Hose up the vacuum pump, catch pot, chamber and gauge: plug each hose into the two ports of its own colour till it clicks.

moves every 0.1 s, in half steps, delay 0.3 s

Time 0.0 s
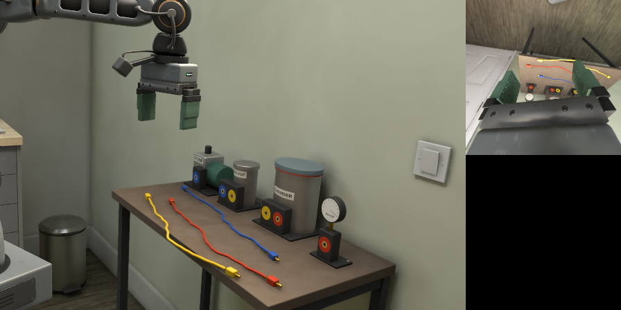C513 R478542475500600500418500557094e393497466

hold
B504500502
B514500508
B528500516
B541501525
B552502531
B559502535
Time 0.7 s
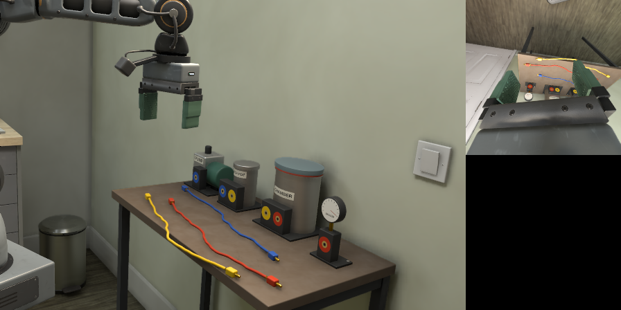C513 R480542481500600501417500556094e396497470

R500500504 B564502534
B564502534
B561502534
B554502530
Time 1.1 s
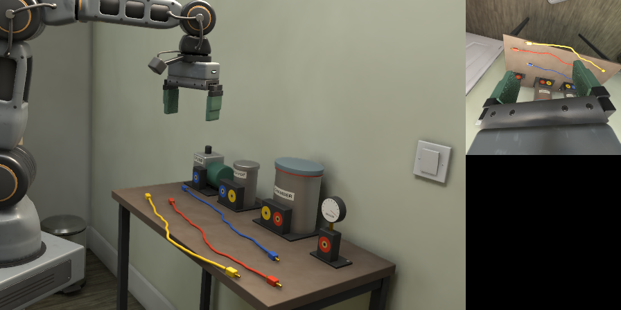C513 R490542512500600501412500547094e407497492

B544501524
B531501517
R500498494 B517500509
hold
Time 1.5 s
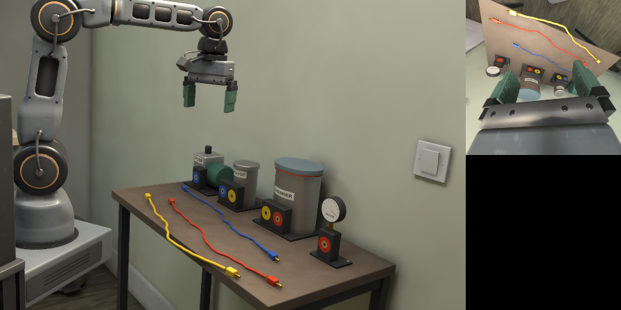C513 R496542542500600500408500539094e415497514

hold
hold
hold
R500502502
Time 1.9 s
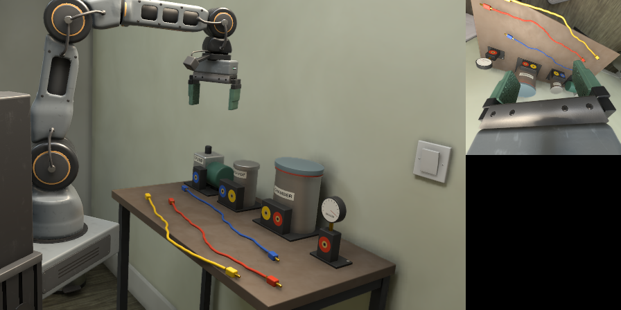C513 R497542546500600500407500538094e417497518

hold
hold
hold
R502510496500508500460
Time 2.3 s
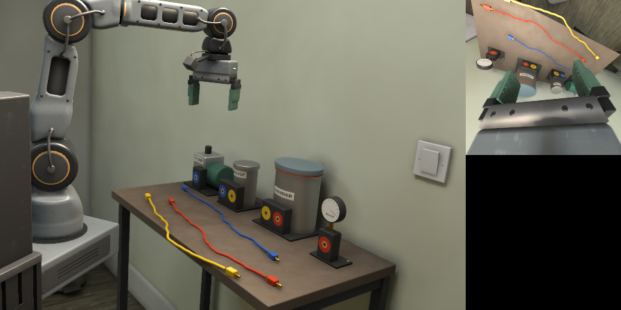C513 R497542546500600500407500538094e417497518

R505522490502520500460
R509540483504532498460
R511550477504542496460
R512558473504550496460
R514562473504554496460
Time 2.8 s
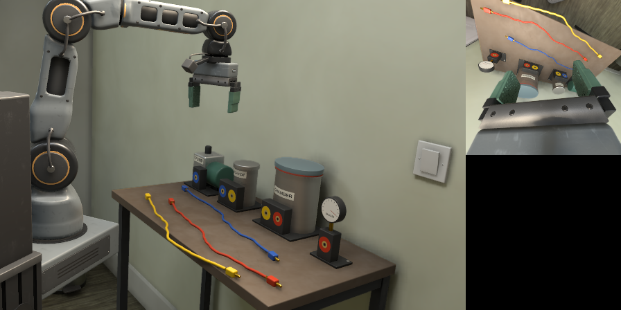C513 R498545545500600501411499546086e416497518

R514564473502554496466
R514562473502554496500
R514562473502552494500
R514562471502552494500
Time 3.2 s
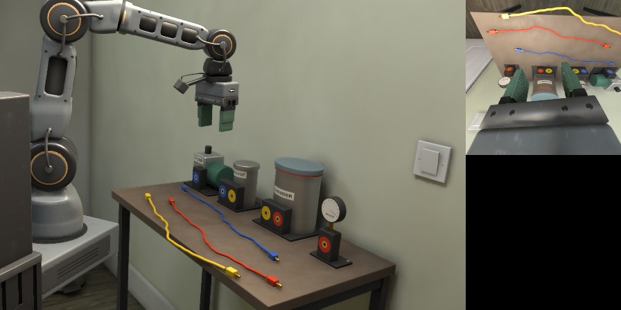C513 R500557540504600504433500575050e417497517

R514562471502554494500
R514562471500554494500
R514562471500554494500
R514562471500554494500
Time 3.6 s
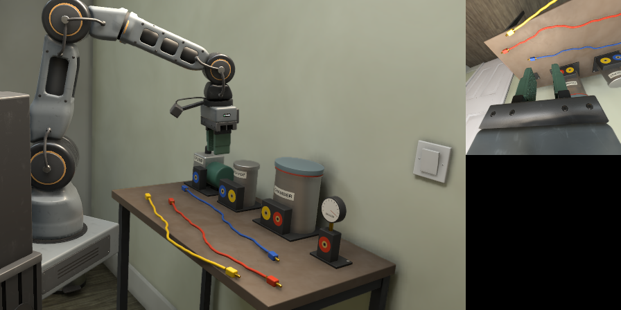C513 R503570534508600503466500594030e419497517

R514562471500554494500
R514562471498552494500
R514562469498552494500
R514564467498554494500
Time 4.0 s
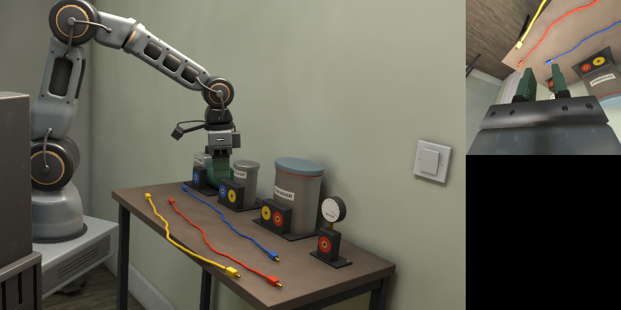C513 R506584527513599499505500600030e424498517

R514572463498554494500
R516578459496554496500
R521584453496550496500
R523586449496544496500
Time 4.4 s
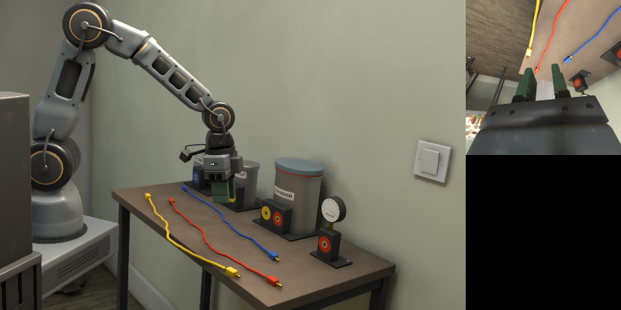C513 R509597521515599493542500591030e433500518

R519572457498532496500
R514550469498520498500
R507524484
R502508494
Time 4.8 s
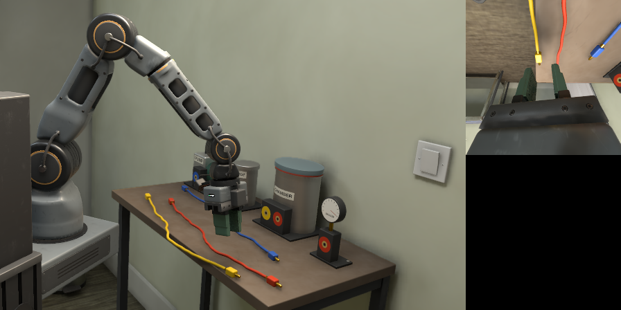C513 R513615511514598486570500571030e447506516

hold
hold
R498516498498502498500
R494534496496502496500
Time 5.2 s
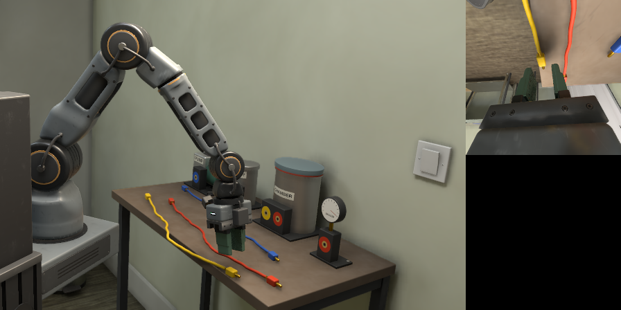C513 R514620508514598484574500567030e450508515

R494542496
R498540498
R500534498
R500530500
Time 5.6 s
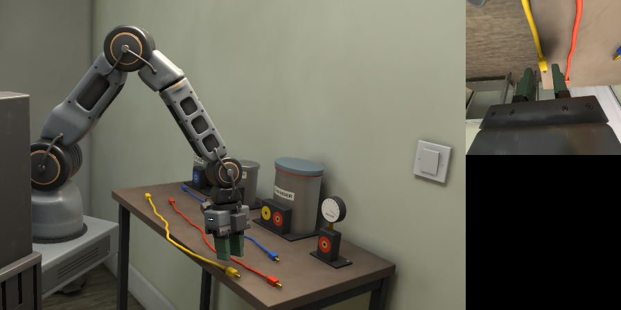C513 R513625507515597483575500567030e453510516

R500518500
R500508500
hold
R500500500500502500470
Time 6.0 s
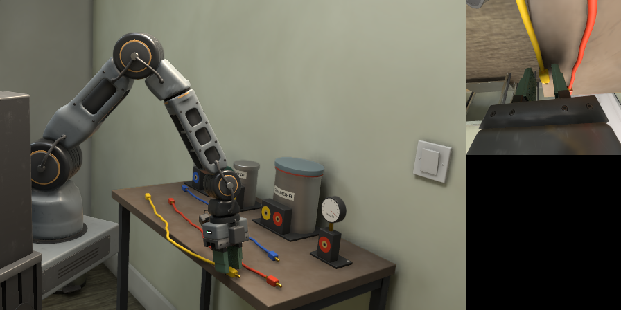C513 R513631507515597483575500567030e457513516

hold
hold
hold
hold
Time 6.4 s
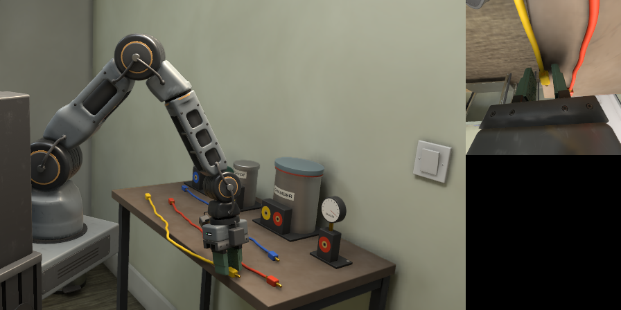C513 R514631507515597483575500566030e457513516

hold
hold
hold
R500478504500494500500
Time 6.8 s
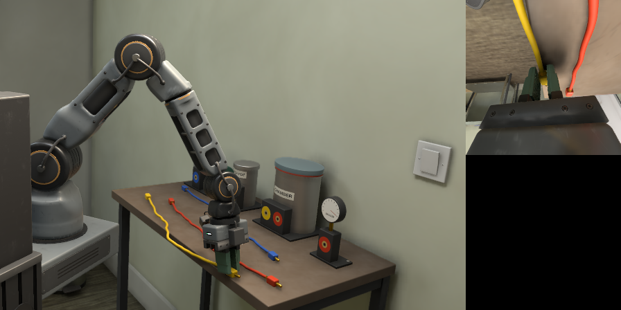C513 R513631507515597483575500566015e457513516

R501454512500488500500
R502426526500478500500
R505416544500468500500
R508430567500456500500
R511456585500448502500
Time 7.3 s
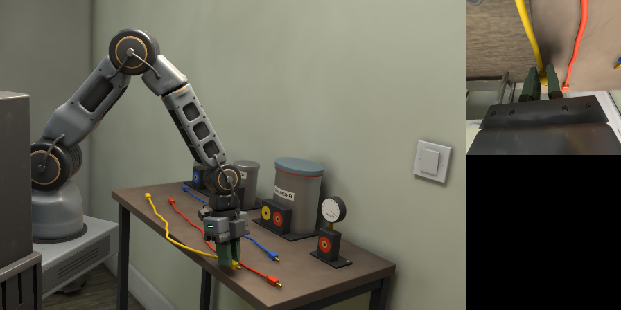C513 R514623510517597484569500572015e451509516

R512482595502444502500
R512494597502444502500
R512500597502444502500
R512502599500446502500
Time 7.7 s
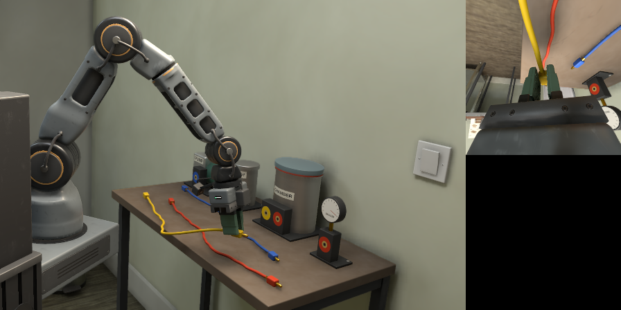C513 R516612526521597490540500592015e444505521

R512502599500446502500
R510502597500446502500
R511500593502446500500
R511502589502450500500
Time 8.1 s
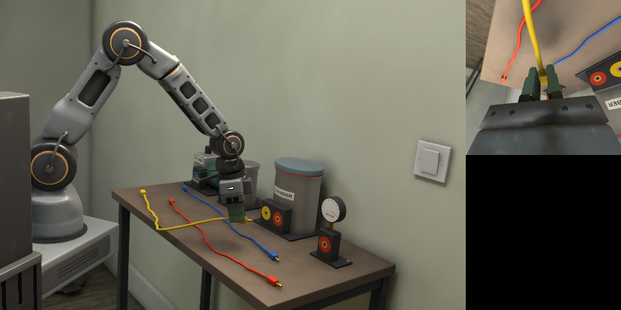C513 R518612546522598499502501600015e447507527

R510506577502456502500
R510510563500462502500
R513520549500468500500
R517528543500470500500
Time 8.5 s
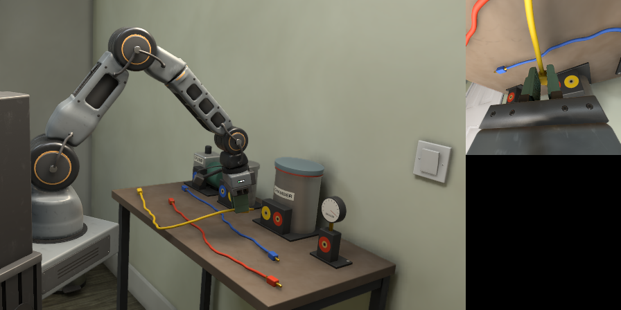C513 R520613565520598507466500594015e450511534

R520536535500474500500
R519536525500480500500
R511524511500488500500
R504508502
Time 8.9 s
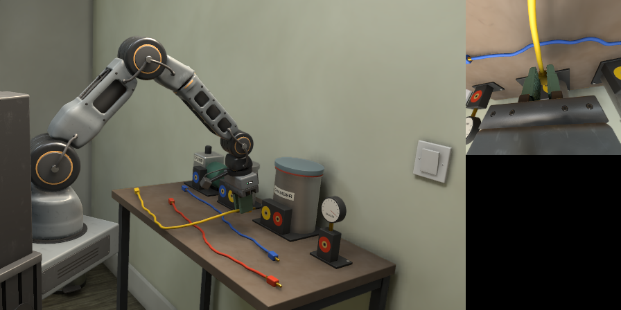C513 R524618574518598510447501585015e455516539

hold
hold
hold
hold
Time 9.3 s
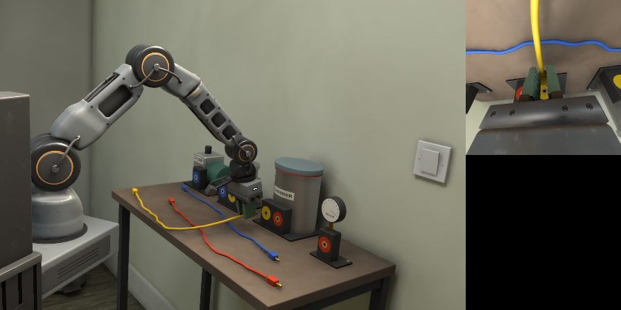C513 R525622575517598511442500582015e458519540

R514500503
R528500506
R532502508
R527500510502502500500
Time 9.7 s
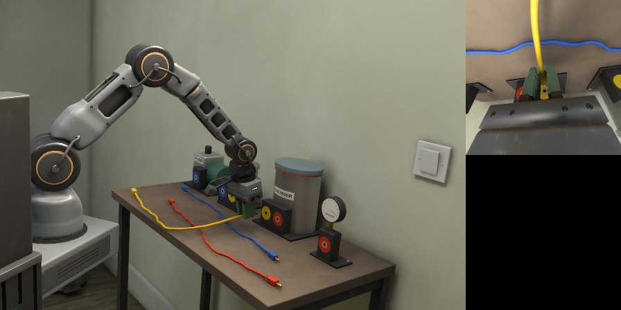C513 R526621575517598511442501582015e458519540

R521498511
R519500511500500500500
R517500511
R519500511
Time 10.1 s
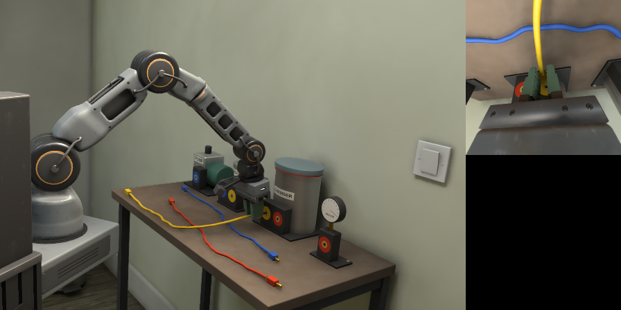C513 R532622577517598512443500582015e461523541

R525502516502500496500
R525502516
R523502515
hold
